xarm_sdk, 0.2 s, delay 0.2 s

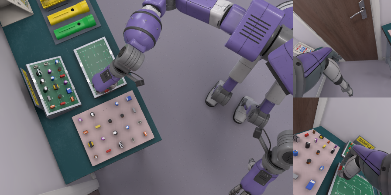R 469 -519 851, 4 -2 -100, 83 -55 5, 7, tips 15 31 124, 16 60 125, 6 44 65, -10 42 58. L 502 19 1020, 0 0 -100, -100 0 0, 96, tips 15 12 123, 21 -106 124, 4 -106 125, -13 -107 122. Base. Camera 638 -261 2048, -18 -9 -98, -53 85 2
right.set_servo_cartesian([469.0, -519.0, 851.1, 177.4, -0.4, 56.4])
right.set_gripper_position(58)
right.move_thumb(15.1, 30.7, 123.9)
right.move_index(15.6, 60.4, 125.0)
right.move_middle(6.5, 44.2, 64.9)
right.move_ring(-10.2, 41.8, 57.7)
left.set_servo_cartesian([501.7, 19.1, 1019.7, 179.9, 0.0, -90.0])
left.set_gripper_position(850)
left.move_thumb(15.1, 12.0, 123.1)
left.move_index(21.1, -105.7, 124.2)
left.move_middle(4.0, -106.3, 125.3)
left.move_ring(-12.5, -106.8, 121.6)
base.move(0.0, 0.0, 0.0)

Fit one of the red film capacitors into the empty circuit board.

right.set_servo_cartesian([441.1, -532.7, 834.2, 177.6, 0.0, 55.9])
right.set_gripper_position(0)
right.move_thumb(15.9, 37.1, 122.6)
right.move_index(16.3, 54.8, 123.2)
right.move_middle(6.3, 44.1, 65.1)
right.move_ring(-10.1, 41.1, 58.3)
left.set_servo_cartesian([501.8, 19.7, 1019.7, 180.0, 0.0, -90.0])
base.move(0.2, 0.1, 0.0)
